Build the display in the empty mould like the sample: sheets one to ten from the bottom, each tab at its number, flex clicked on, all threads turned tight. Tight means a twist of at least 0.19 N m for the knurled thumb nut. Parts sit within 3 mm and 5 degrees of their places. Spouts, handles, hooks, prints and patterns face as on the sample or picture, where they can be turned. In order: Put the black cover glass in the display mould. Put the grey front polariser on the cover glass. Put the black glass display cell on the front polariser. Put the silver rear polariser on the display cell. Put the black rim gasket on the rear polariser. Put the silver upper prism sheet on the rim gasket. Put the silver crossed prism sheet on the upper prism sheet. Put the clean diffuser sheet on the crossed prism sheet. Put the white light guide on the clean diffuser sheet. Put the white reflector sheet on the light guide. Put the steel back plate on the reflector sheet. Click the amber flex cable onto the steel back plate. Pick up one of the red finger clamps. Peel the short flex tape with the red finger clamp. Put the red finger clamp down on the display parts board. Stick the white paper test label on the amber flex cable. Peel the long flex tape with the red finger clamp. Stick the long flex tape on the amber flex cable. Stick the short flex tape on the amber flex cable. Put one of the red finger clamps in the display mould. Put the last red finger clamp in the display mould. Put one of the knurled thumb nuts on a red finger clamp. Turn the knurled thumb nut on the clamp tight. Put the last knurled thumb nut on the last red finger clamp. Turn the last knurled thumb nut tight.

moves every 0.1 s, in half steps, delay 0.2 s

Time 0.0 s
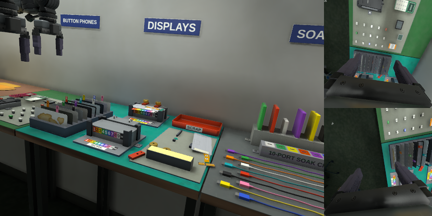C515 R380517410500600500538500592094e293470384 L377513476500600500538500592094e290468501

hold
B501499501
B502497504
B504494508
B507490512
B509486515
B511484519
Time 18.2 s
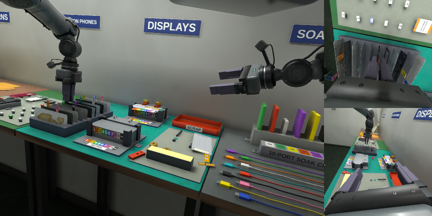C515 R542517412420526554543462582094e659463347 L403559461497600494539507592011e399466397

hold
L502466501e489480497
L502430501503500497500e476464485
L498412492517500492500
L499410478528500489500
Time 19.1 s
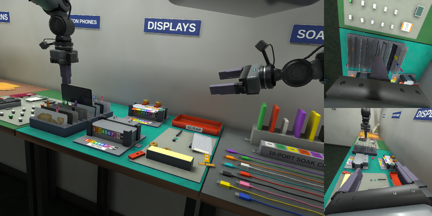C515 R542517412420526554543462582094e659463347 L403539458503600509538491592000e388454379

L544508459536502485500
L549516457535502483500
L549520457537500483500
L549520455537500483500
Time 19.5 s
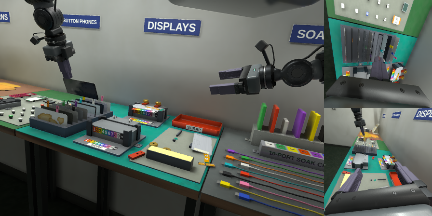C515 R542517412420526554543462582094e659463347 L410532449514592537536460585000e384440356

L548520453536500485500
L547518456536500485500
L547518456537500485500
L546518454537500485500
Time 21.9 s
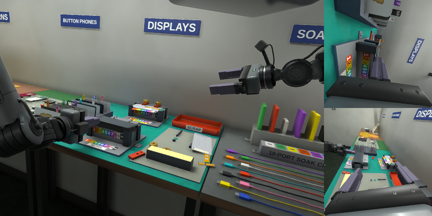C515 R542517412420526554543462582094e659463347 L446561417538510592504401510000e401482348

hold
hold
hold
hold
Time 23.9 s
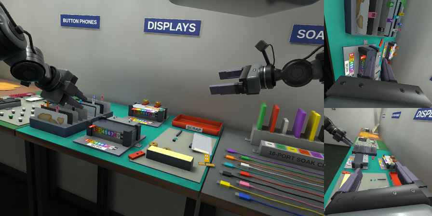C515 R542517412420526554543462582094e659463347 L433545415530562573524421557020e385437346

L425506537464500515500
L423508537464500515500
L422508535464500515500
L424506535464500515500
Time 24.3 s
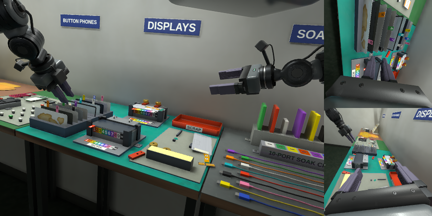C515 R542517412420526554543462582094e659463347 L420545422523579556531439573020e385427345

L424506533464500515500
L431504531466500512500
L452504522476500510500
L472504511485502506500
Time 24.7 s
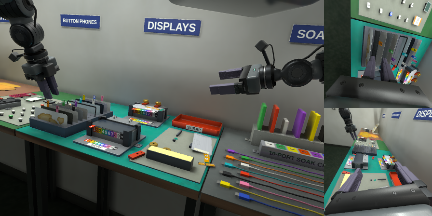C515 R542517412420526554543462582094e659463347 L403547430514593534536464586020e384433350

L488504503
hold
hold
hold
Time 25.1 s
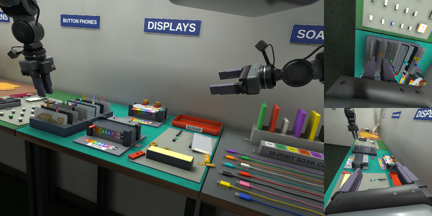C515 R542517412420526554543462582094e659463347 L395547433509597522538476590020e384441355

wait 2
L501506504491500504500
L504512507481498509500
L505514513476498510500
L505518511472500513500
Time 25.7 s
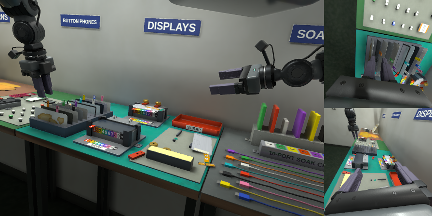C515 R542517412420526554543462582094e659463347 L395548433508598519538480590020e384443356

L505524511472500513500
L504532509478500510500
L501536504487500505500
L500536498
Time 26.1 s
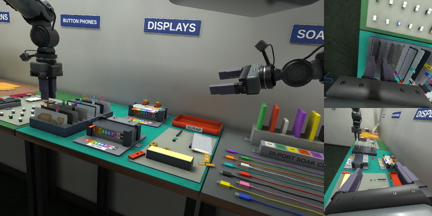C515 R542517412420526554543462582094e659463347 L396552436500600500538500592020e387456369

L500522498
L500508500
hold
L500500500500500500480
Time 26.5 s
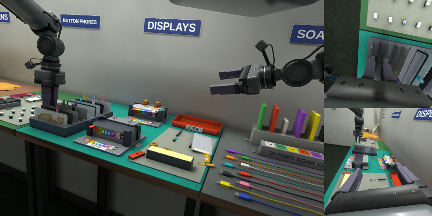C515 R542517412420526554543462582094e659463347 L397558436498600494538507592020e389461374

hold
hold
hold
hold
hold
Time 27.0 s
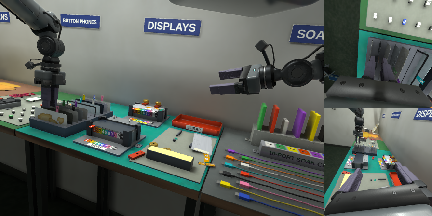C515 R542517412420526554543462582094e659463347 L397559436498600494538507592018e389461375

hold
hold
L500466500
L500430500504500499500
L496412493515500494500
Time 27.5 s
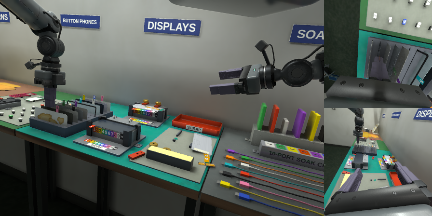C515 R542517412420526554543462582094e659463347 L397559436498600494538507592000e389461375

L499410478526500488500
L503416470534500486500
L510428475536500485500
L528454481535502483500
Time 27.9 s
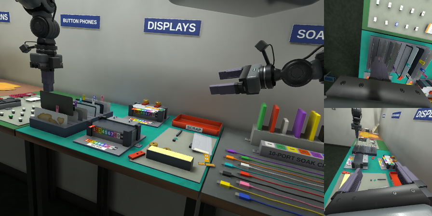C515 R542517412420526554543462582094e659463347 L396541434502600505538495592000e384448363

L543482483535502483500e513418435
L554500485537500483500e515442453
L561508487537500485500
L563514487536500485500
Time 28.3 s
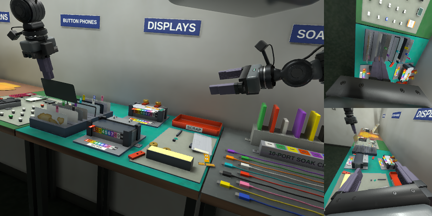C515 R542517412420526554543462582094e659463347 L402531430512595530537467587000e385425346

L561514487536500485500
L561512487537500485500
L560512485537500485500
L560512485536500485500
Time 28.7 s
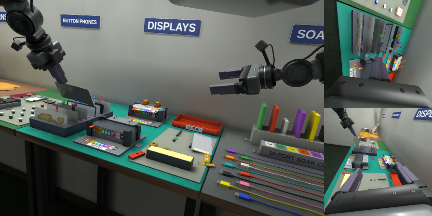C515 R542517412420526554543462582094e659463347 L415533427522581554531442575000e387419341

L560512485536500485500
L560512485536500485500
L558514486536500485500
L556522484536500485500
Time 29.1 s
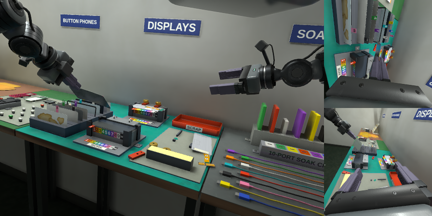C515 R542517412420526554543462582094e659463347 L429535424531561573523420556000e385427343

L552532483536500485500
L547546482536500485500
L543558481534498486500
L535558481530498487500
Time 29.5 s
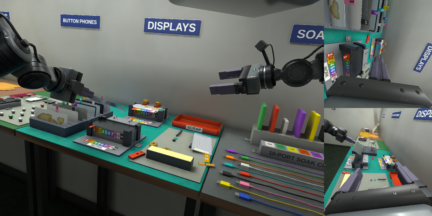C515 R542517412420526554543462582094e659463347 L441540420536535586514406532000e386448348

L525546486522500490500
L513526493511500495500
L502508500504498499500
hold
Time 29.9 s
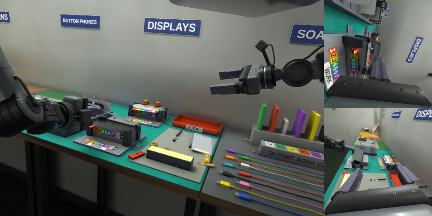C515 R542517412420526554543462582094e659463347 L449552416539512591504401511000e395475351

hold
L500520500e510512491
L500540500e521528487
L502540500e522530489
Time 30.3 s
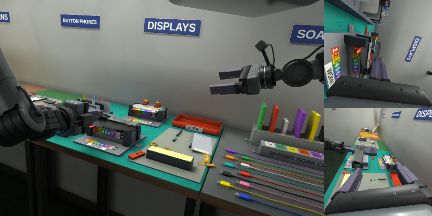C515 R542517412420526554543462582094e659463347 L449553416538510592504400509000e397477351

L500532500e519522491
L498526500e517518492
L500522500500500500520e515514492
L500514500e509508494
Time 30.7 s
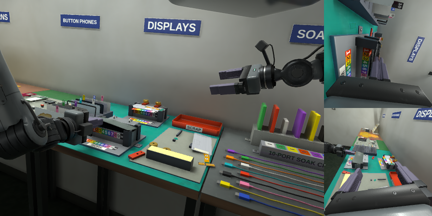C515 R542517412420526554543462582094e659463347 L449561416538510592504400509000e401483348

hold
hold
hold
hold
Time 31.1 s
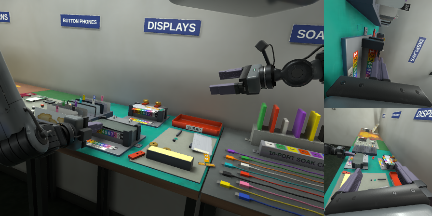C515 R542517412420526554543462582094e659463347 L449564416538510592504400509000e403486347

hold
hold
L489490480494500501500
L478478462489500505500
L476466471480500509500
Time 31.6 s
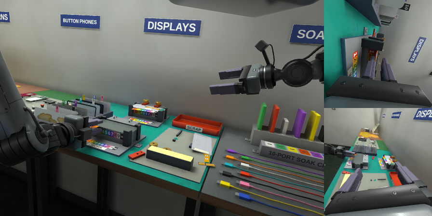C515 R542517412420526554543462582094e659463347 L449564416538510592504401509020e403486347

L482456494470500513500
L485450506466500514500
L487450505466502514500
L486456510466502512500
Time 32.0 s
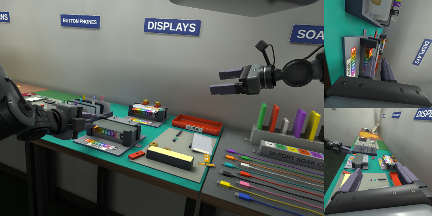C515 R542517412420526554543462582094e659463347 L445557411537527589510404524020e393469346

L483460523466500512500
L477470541466500514500
L470480557468500514500
L466492572468502512500
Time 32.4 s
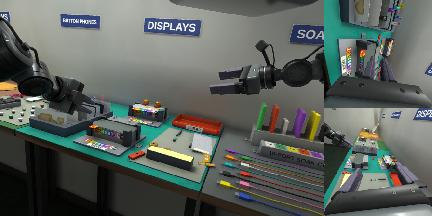C515 R542517412420526554543462582094e659463347 L442547414532553579520415549020e385445347

L463502585468502512500
L458506592470500513500
L458506592470500513500
L460506590468500512500
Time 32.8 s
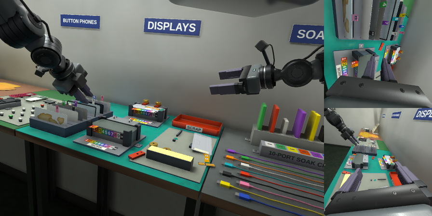C515 R542517412420526554543462582094e659463347 L434545429527573563528431567020e384436348

L460506590468500512500
L460506590468500514500
L460506590468500514500e520564608
L463506585470500511500
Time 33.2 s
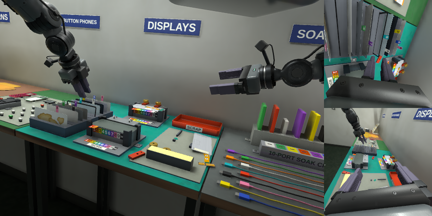C515 R542517412420526554543462582094e659463347 L426546447520585548533448579020e385448359

L466504574474500510500
L479506548481502509500
L489506523489502505500
L495504505
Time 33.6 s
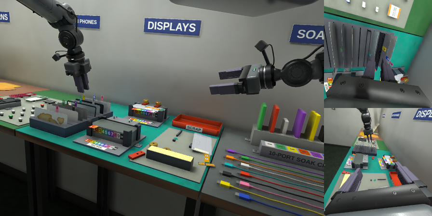C515 R542517412420526554543462582094e659463347 L416547469511596526536472589020e390459383

hold
L500502500
hold
hold
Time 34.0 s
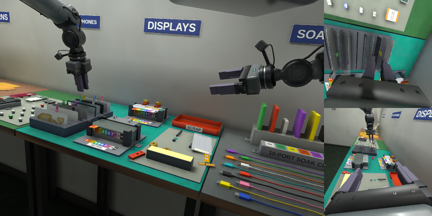C515 R542517412420526554543462582094e659463347 L415547472509597521537477590020e392461388

hold
L501506504491500504500
L504510507481500509500
L508512515476500510500
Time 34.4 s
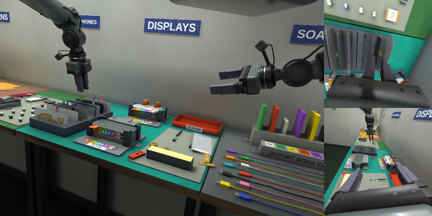C515 R542517412420526554543462582094e659463347 L415547472509598520538478590020e393461389

L505518513472500511500e545500586
L505524511474500512500e549496585
L502528510478500511500e548494573
L501536504487500505500e534496545
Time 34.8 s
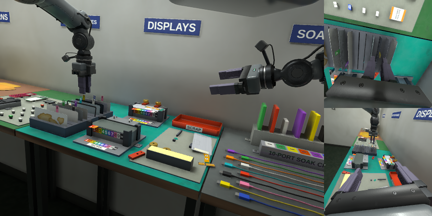C515 R542517412420526554543462582094e659463347 L416551475502600504538495592020e400462403

L498536500e517504519
L497522497
hold
L500500500
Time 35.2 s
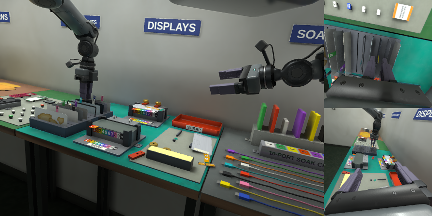C515 R542517412420526554543462582094e659463347 L416558476498600494538507592020e407462414

L500500498500500502480
hold
hold
hold
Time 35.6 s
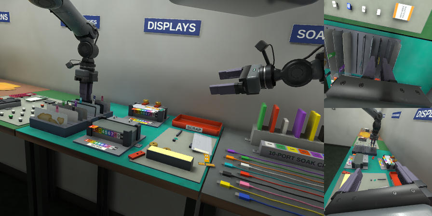C515 R542517412420526554543462582094e659463347 L416559476497600494538507592020e407462414

hold
hold
L500500500
hold
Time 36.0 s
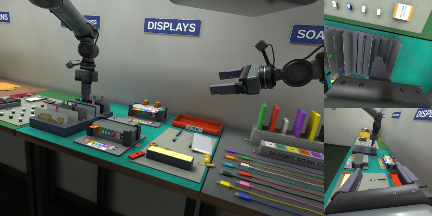C515 R542517412420526554543462582094e659463347 L416559476497600494538507592000e407462414

hold
L500466502e490476500
L500430502503500497500e472448494
L496412493515500492500e441436451
L499410478526500488500
L502416465532500486500
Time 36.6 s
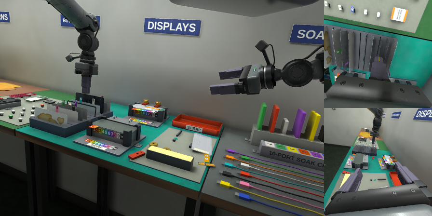C515 R542517412420526554543462582094e659463347 L416549476498600497539504592000e404457413

L506428466536500485500
L516458457536500485500
L526488446535500483500
L534508438535500483500
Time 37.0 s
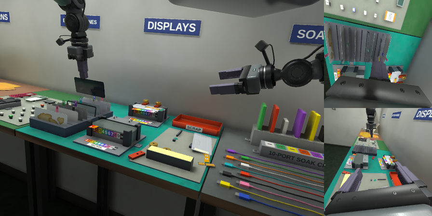C515 R542517412420526554543462582094e659463347 L417532469508597522538477590000e389447390

L538518435536500485500
L539522433536500485500
L539522433535502483500
L539520433535502483500
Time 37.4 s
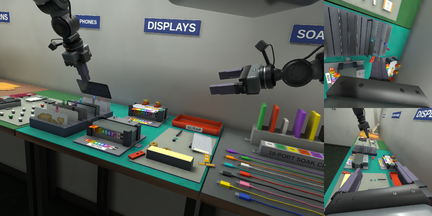C515 R542517412420526554543462582094e659463347 L425534455518587546534451580000e384443364

L537518433537500485500
L537520431537498485500
L535520430536500485500
L535520430536500485500
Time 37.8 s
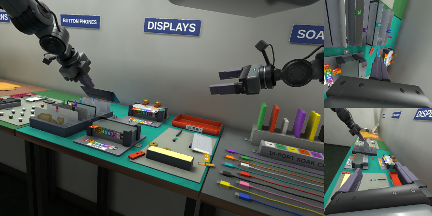C515 R542517412420526554543462582094e659463347 L434537440528569567526427563000e384437349

L535522432536500485500
L538530435536500487500
L538540446536500487500
L539554456536500485500
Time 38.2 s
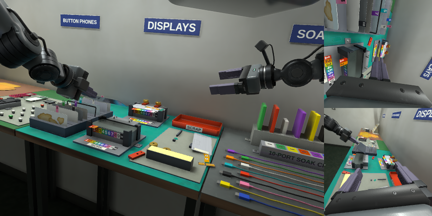C515 R542517412420526554543462582094e659463347 L441542425535545582517411542000e385443349

L538564468536500485500
L534558477530500487500
L527546485522498490500e558592486
L513528493e537550481
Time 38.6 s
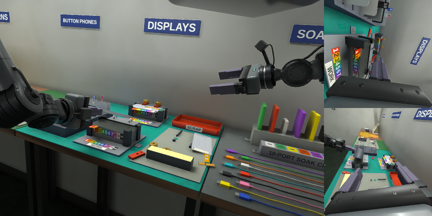C515 R542517412420526554543462582094e659463347 L450554416539518590507402517000e392470354

hold
L497500503500500500500
hold
L500502500
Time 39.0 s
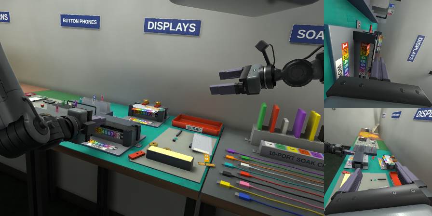C515 R542517412420526554543462582094e659463347 L452559414538511592504401510000e400482351

L500512500
L500520500
L500524500e516518488
L500522500500500500520e515516486
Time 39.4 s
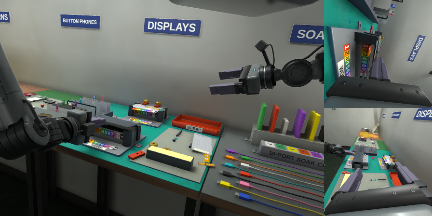C515 R542517412420526554543462582094e659463347 L452560415538511592504401510000e401483352

L501514498e508510492
hold
hold
hold
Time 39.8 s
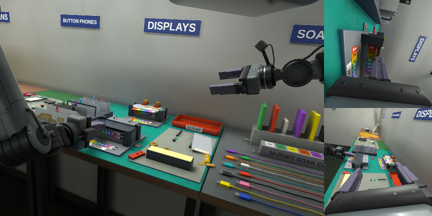C515 R542517412420526554543462582094e659463347 L452564415538510592504401510008e403486350

hold
hold
hold
L489490480495500503500e486478483
L478478462489500505500e467450475
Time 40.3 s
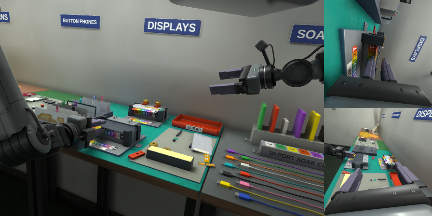C515 R542517412420526554543462582094e659463347 L452564415538511592504401510020e403486350

L476464471480500509500
L482454494470500513500
L485450506466500514500
L484452504464500515500
